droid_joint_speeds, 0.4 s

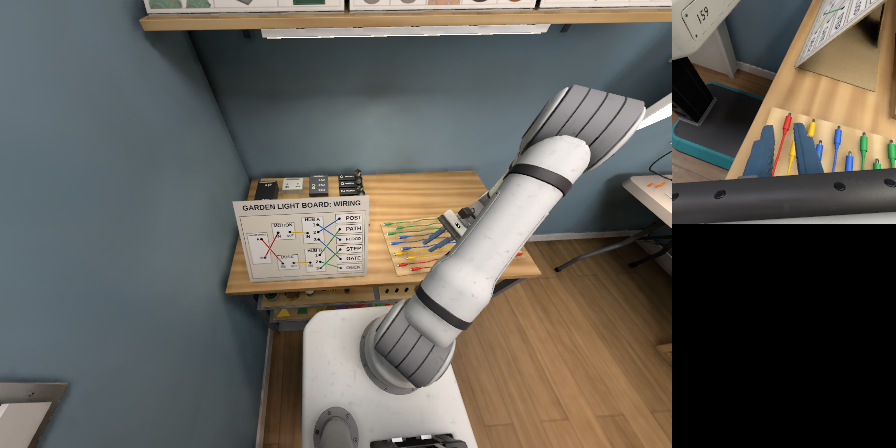R joints 46 41 112 22 71 3, 359 -194 131, -19 71 -68, 92 38 13, 19. Torso joints 520. Base. Camera -3 145 772, 59 -4 -80, -7 -100 0

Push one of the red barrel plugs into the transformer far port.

[0.12, 0.46, -0.11, 0.31, 0.01, 0.25, 0.82, 0.000, 0.000, 0.000, 0.000]
